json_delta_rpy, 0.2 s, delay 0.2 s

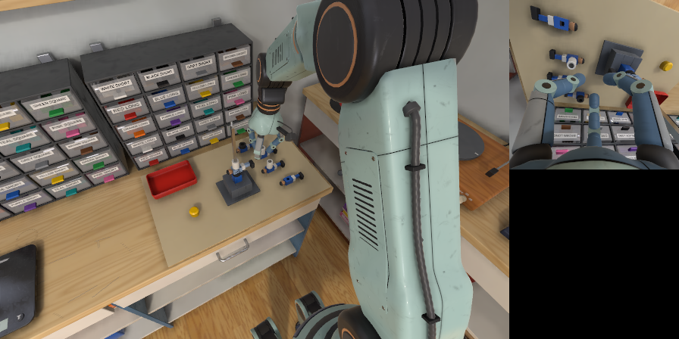R 479 -80 151, 1 10 -99, 27 96 10, 32, tips 0 -24 147, 21 12 146, -21 12 146. Base. Head -28 52. Camera 41 175 693, 55 -29 -78, -47 -88 0

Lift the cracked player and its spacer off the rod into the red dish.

{"arm": {"position": {"x": -0.6, "y": 11.0, "z": -15.2}, "rotation": {"roll": 0.2, "pitch": -0.4, "yaw": 0.0}}}
